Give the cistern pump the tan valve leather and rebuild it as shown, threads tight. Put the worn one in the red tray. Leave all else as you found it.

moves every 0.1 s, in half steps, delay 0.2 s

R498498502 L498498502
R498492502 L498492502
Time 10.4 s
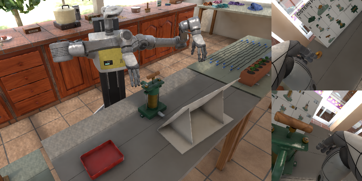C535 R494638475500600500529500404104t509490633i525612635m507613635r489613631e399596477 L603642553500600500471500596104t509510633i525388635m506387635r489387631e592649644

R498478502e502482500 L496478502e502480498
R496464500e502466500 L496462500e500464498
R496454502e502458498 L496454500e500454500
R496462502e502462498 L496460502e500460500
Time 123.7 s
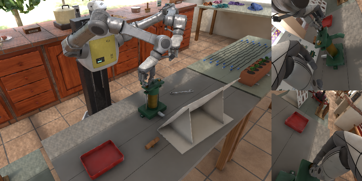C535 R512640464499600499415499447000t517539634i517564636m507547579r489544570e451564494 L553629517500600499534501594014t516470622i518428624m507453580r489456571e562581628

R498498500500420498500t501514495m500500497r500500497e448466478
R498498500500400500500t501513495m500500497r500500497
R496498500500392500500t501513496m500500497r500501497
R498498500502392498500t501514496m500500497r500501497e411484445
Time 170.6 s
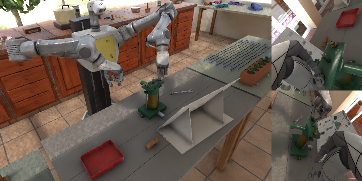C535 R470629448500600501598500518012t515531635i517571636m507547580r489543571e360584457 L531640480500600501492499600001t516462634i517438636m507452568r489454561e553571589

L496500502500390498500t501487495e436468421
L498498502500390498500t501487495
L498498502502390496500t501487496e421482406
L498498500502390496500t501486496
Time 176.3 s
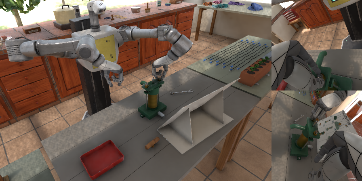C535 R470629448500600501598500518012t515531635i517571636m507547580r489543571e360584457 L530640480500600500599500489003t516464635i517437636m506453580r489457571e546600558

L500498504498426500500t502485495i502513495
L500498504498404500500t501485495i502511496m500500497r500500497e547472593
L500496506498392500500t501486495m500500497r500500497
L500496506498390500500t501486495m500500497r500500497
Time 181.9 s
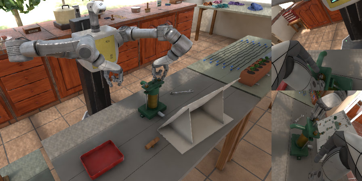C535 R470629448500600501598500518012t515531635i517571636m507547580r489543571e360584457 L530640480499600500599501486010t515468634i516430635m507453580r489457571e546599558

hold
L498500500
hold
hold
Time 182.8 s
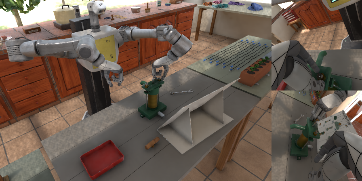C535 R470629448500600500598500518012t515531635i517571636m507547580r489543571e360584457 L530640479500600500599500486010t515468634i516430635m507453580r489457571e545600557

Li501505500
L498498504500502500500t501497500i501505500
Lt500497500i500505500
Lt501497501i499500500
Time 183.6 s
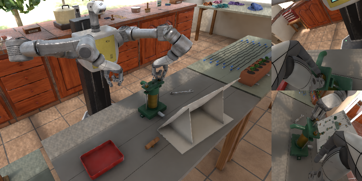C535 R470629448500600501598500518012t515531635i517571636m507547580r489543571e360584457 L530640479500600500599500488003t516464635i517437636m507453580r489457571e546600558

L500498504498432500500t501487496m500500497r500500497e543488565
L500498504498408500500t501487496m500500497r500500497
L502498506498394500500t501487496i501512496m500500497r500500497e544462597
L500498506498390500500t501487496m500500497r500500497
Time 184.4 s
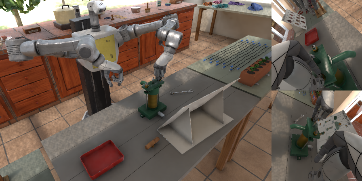C535 R470629448500600501598500518012t515531635i517571636m507547580r489543571e360584457 L531640479501600501558498582001t516463634i517439635m507453572r489456564e558587584

L496498504498406500500t501487496m500499497
L496500504498402500500t501487496i502512496r499498499
L496500504498394498500t501487496e458464453
L496498502500390498500t501487496
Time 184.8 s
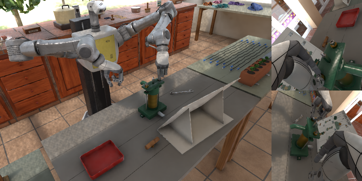C535 R470629448500600501598500518012t515531635i517571636m507547580r489543571e360584457 L531640479500600501492499600001t516463634i517439635m507452569r489455561e552571589

L496498500500390498500t501488496e436468419
L496500500500390498500t500488496
L496500500502390498500t500488496i502513495e419482406
L498498500502390498500t500488496
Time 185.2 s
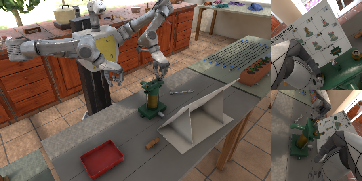C535 R470629448500600500598500518012t515531635i517571636m507547580r489543571e360584457 L531640480499600500426499567001t516462634i517438635m507451568r488453560e542564579

L496498500502390498500t500488496e419506406
L496500500504390498500t500488496e415514406
L498500500504390498500t500488496
L498500500502390498500t500488496e421536416
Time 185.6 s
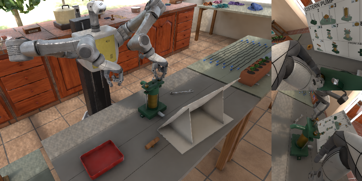C535 R470629448500600500598500518012t515531635i517571636m507547580r489543571e360584457 L531640480499600499400499495001t516462634i517438635m507451568r488453560e527561562

L498500502502400498500t500488496e422538424
L496498500502438500500t500488496
L496498500502476500500t500488496
Lt500490497
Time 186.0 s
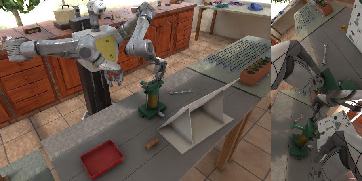C535 R470629448500600500598500518012t515531635i517571636m507547580r489543571e360584457 L531640480500600500431500428001t517462634i517438635m507451568r488453560e512566547

Lt500490496
Lt500493498i502510497
L498498502498498500500t500498499i500503499
Lt500501500i500499500
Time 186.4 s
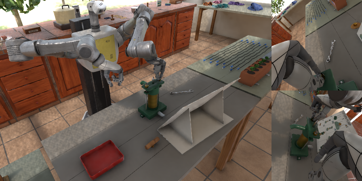C535 R470629448500600500598500518012t515531635i517571636m507547580r489543571e360584457 L530640480500600501439501421001t517461633i517437635m507451568r488453560e509567545

hold
L500498502500512500500t500501500
L500498502500552500500t500501500i500500499e508474521
L500498502500594500500t499503500i499498499
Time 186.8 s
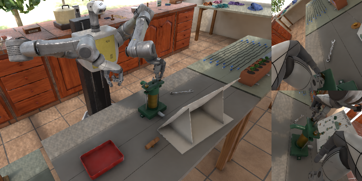C535 R470629448500600501598500518012t515531635i517571636m507547580r489543571e360584457 L530640479500600500439500421003t516463633i517435636m507451568r488453560e509567545

L500496504500614500500i500497499
L500496506498618500500i500498500e558456578
L500498506498618502500i500498500m500500502r500501502
L498498504498618502500t500502501r500502505
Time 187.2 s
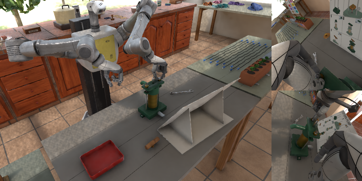C535 R470629448500600501598500518012t515531635i517571636m507547580r489543571e360584457 L530640479500600501404501473007t516465633i517432635m507451568r488453560e514559554

L500500504498618502500m500501507r501503507e585504590
L500500504498618502500t500502501m500501504r501502507
L500498506498618502500m500501508r500501505
L500498506496616502500t500501500i500500501r500500503e578538574
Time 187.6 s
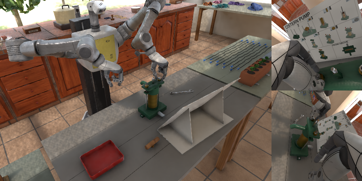C535 R470629448500600501598500518012t515531635i517571636m507547580r489543571e360584457 L530640479500600502416500554010t516467634i517430635m507452572r489456566e529555571

L502498504496606502500m500500506r500500502
L502498504498596502500
L502498502498590502500e550562522
L502496500498590502500e567602509
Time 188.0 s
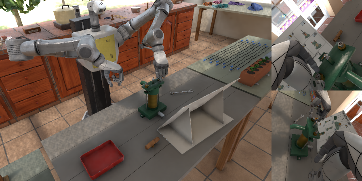C535 R470629448500600500598500518012t515531635i517571636m507547580r489543571e360584457 L530640480501600501479499598011t515468634i517430636m507453579r489457571e544560586

L502498502498592502500e571638490
L504500504500600504500e556650466
L504502506502610504500
L500500504502618504500
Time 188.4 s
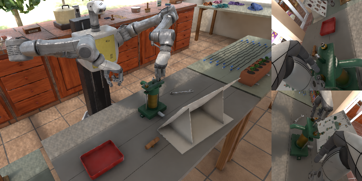C535 R470629448500600500598500518012t515531635i517571636m507547580r489543571e360584457 L530640479502600500542499591011t515468634i517430636m507453580r489457571e556578588

L496498502500620502500
L496498502502618502500e440542376
L498500502502614502500e420514376
L496500504504578502500
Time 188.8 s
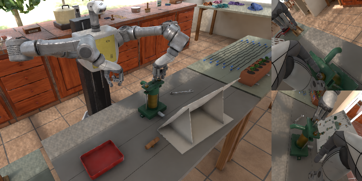C535 R470629448500600500598500518012t515531635i517571636m507547580r489543571e360584457 L531640479501600498595500531011t515468634i517430636m507453580r489457571e556598573

hold
hold
hold
L500498504500500500500
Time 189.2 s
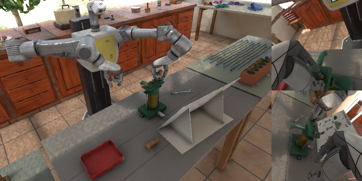C535 R470629448500600501598500518012t515531635i517571636m507547580r489543571e360584457 L530640479499600500599500487011t515468634i517430636m507453580r489457571e546600558

hold
Lt501497500i500505500
Lt501495500i500507500
hold
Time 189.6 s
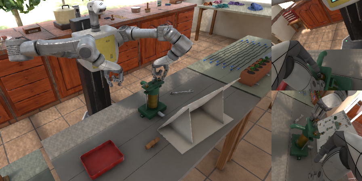C535 R470629448500600501598500518012t515531635i517571636m507547580r489543571e360584457 L530640479499600500599500487011t515468634i517430636m507453580r489457571e546600557

L500498504500502500500t501496500i501507499
Lt501496500i501507499
Lt500500499i500502499
L500500504500494498500t500495498i501506498
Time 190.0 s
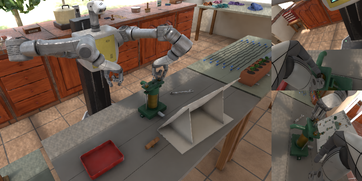C535 R470629448500600500598500518012t515531635i517571636m507547580r489543571e360584457 L530640479499600500599501486003t516464634i517437636m507453580r489457571e545600557

L500500504500484500500t501489497i502511496m500500497r500500497
L500498504500474500500t501486496i502515495
L500498504498460500500t501486496m500500496r500500497e527496536
L500498504498440500500t501486496m500500497r500500497
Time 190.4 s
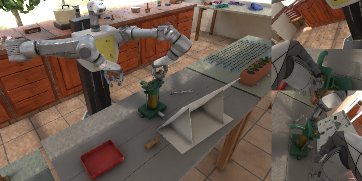C535 R470629448500600501598500518012t515531635i517571636m507547580r489543571e360584457 L530640479500600501600500493001t516463634i517438636m507453578r489457569e546600558

L502498504498416500500t501486496m500500497r500500497e546478583
L502498504498398500500t501486496m500500497r500500497
L500498506498390500500t501486495m500500497r500499497e533450596
L500498506498392500500t501486495m500500497r500499497
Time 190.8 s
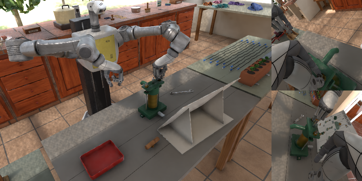C535 R470629448500600501598500518012t515531635i517571636m507547580r489543571e360584457 L530640479501600501592499540001t516463634i517439636m507453575r489456566e554597570

L498498504496396500500t501486495m500500497r500499497e497422564
L496498504496400500500t501487496m500500497e475406542
L496498504496404500500t501486496m500500497r500499498
L496498504498406500500t501486496m500499497
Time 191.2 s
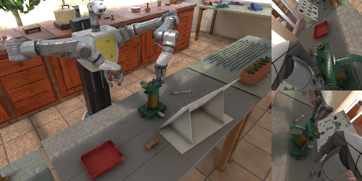C535 R470629448500600501598500518012t515531635i517571636m507547580r489543571e360584457 L531640479501600501539499592001t516463634i517439636m507452571r489455562e558584586

L496500504498402500500t501486496r500498499
L496500502498396498500t501486496e459460459
L496500502500392498500t501487495i503515494
L496500502500390498500t501487495
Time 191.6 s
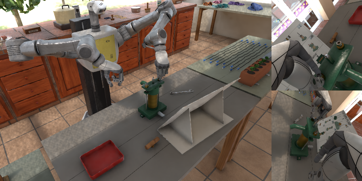C535 R471629448500600501598500518012t515531635i517571636m507547580r489543571e360584457 L531640480499600501471499596001t516462634i517438636m507451568r489454560e551569588

L496500500500390498500t501487495e429472413
L496498500502390496500t501487496
L494498500502390496500t501486496
L496498500502390498500t501486496e419504406
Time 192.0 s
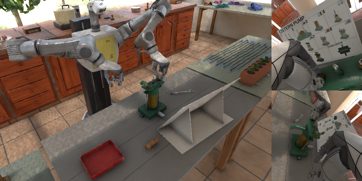C535 R471629448500600500598500518012t515531635i517571636m507547580r489543571e360584457 L531640480499600499412499548002t516463634i518439635m507451568r489453560e540562576

L496498500502390498500e411508407
L496498500504390498500
L498498500504390498500e423536414
L498500500502392500500e419540418
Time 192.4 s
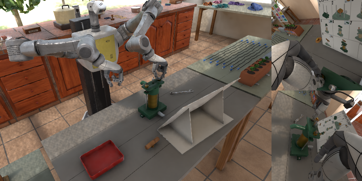C535 R470629448500600500598500518012t515531635i517571636m507547580r489543571e360584457 L531640480499600499404499472001t516462634i518438636m507451568r489453560e524561559

L496498500500426500500
L496498500500468498500e470520470
hold
hold
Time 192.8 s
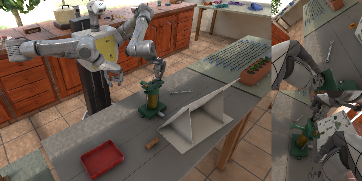C535 R470629448500600500598500518012t515531635i517571636m507547580r489543571e360584457 L530640480499600500438499421001t517461634i518437636m507451568r489453560e510566546

L500500500502498500500t501490497i501514496
Lt500496499i500506499
L500498502500500500500t500501500i501500500
L500498502498510500500i501500499
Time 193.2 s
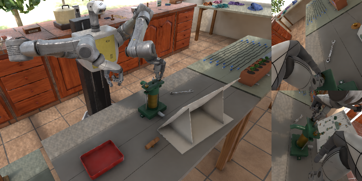C535 R470629448500600500598500518012t515531635i517571636m507547580r489543571e360584457 L530640480500600501440501420001t517461634i517437636m507451567r489453560e509567545

L500498502498548502500t500501500i501500499
L500498502500590500500t500501500i500500499e526454548
L498496504500612500500t500503500i500499500
L498496506500618500500t499505500i499495500m500500502r500501502
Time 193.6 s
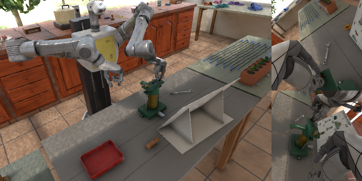C535 R470629448500600501598500518012t515531635i517571636m507547580r489543571e360584457 L531640479500600500424500435003t516462634i518434636m507451567r489453560e510565547

L498496504498618500500t499505500m500501505r500502506e567468585
L500498504498618502500r500503507
L500498504498618502500i499500499m500501508r500502507e585500590
L500498504498618502500m500500505r500501505
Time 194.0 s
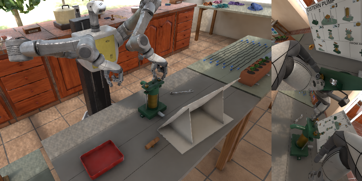C535 R470629448500600501598500518012t515531635i517571636m507547580r489543571e360584457 L530640479501600501401501513010t516467634i517430636m507452571r489455564e520555562

L500500504498618502500m499499504e587530584
L500498504498616502500m499500502r500500502
L502498504496606502500m500501503
L502498504496596504500m500500502
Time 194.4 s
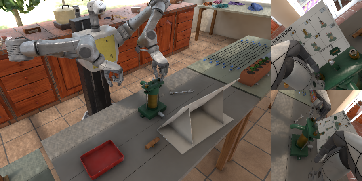C535 R470629448500600500598500518012t515531635i517571636m507547580r489543571e360584457 L530640479501600502444499583011t515468634i516430635m507452577r489456570e537557580

L504498502498590504500m500500502
L502496500498590502500e561592507
L500498502498590502500e572634492
L504500504500600502500e560654467
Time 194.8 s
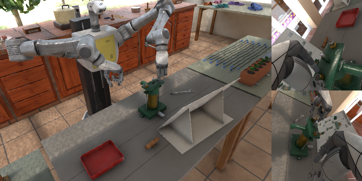C535 R470629448500600500598500518012t515531635i517571636m507547580r489543571e360584457 L530640479501600501509499600010t515468634i516430635m507453579r489456571e548565589

L506500504502610502500
L500500504502616504500
L496498502502618504500
L496500502502620502500
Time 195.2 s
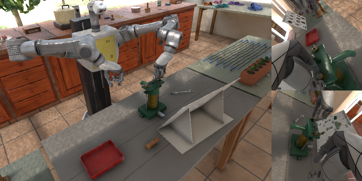C535 R471629448500600500598500518012t515531635i517571636m507547580r489543571e360584457 L531640479502600500573499569010t515468634i516430635m507453580r489456571e559590584

L496500502502616502500e422518374
L496500504502582502500
hold
L498500506504508500500
